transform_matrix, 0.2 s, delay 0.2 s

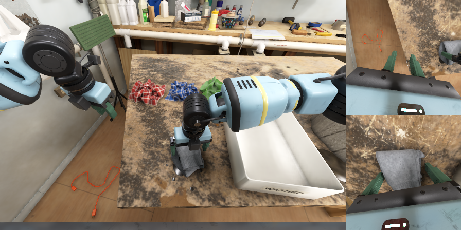R 424 -61 32, 0 0 -100, 14 -99 0, 110. L 477 212 182, 19 -7 -98, -34 -94 0, 36. Base. Head 0 47. Camera 184 0 483, 68 0 -73, 0 -100 0
right matrix: 0.990 0.140 0.001 0.424 0.140 -0.990 0.001 -0.061 0.002 -0.001 -1.000 0.032; gripper: 0.110
left matrix: 0.920 -0.342 0.188 0.477 -0.336 -0.940 -0.067 0.212 0.200 -0.002 -0.980 0.182; gripper: 0.036
base: 0.000 0.000 0.000
head: 0.000 0.821

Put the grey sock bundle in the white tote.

right matrix: 0.990 0.140 0.009 0.424 0.140 -0.990 0.002 -0.061 0.009 -0.001 -1.000 0.025
left matrix: 0.920 -0.343 0.189 0.476 -0.336 -0.940 -0.067 0.212 0.200 -0.002 -0.980 0.182
head: 0.000 0.823
